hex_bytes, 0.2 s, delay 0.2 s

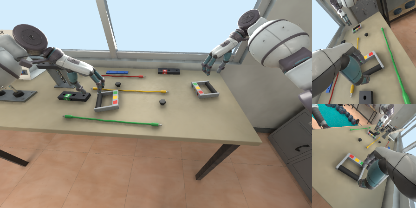R 336 335 609, 0 100 1, -98 0 -22, 51, tips 21 23 153, 30 94 155, 6 94 155. L -319 349 450, 0 100 0, -97 0 -24, 50, tips 21 -23 153, 29 -93 155, 6 -93 154. Base. Camera 440, 0 71 71, 100 0 0

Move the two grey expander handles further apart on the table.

8237C386280080686593580080080080080080080080080078487681580080080092A800800800800800800800800800800800800
